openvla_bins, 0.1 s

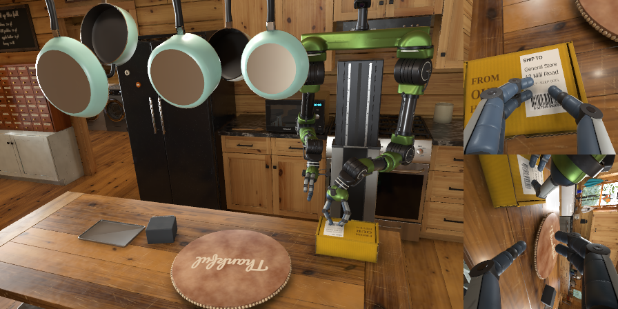R 346 176 1568, -27 74 -62, -22 -67 -71, 45, tips 0 -32 145, 12 30 147, -12 30 146. L 429 278 1443, -11 97 -21, -82 3 57, 23, tips 0 20 145, 12 -20 147, -12 -20 147. Base. Camera 1818, -7 -93 -35

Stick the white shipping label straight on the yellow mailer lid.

128 128 128 128 128 128 91 128 128 128 128 128 128 128 128 128 130 125 135 119 130 132 47 128 128 128 128 128 128 128 128 128 128 128 128
